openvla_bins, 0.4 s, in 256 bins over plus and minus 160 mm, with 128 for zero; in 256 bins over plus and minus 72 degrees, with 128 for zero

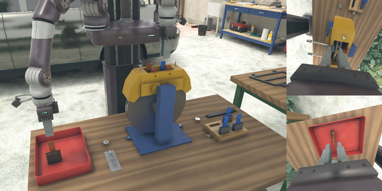R -361 136 864, -2 90 44, -39 -42 82, 22. L 95 -179 978, -1 90 44, 38 42 -83, 24. Base. Camera 1377, 1 -89 -46

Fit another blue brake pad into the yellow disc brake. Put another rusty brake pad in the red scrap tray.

171 77 121 128 128 127 59 189 126 134 128 128 128 65 128 128 128
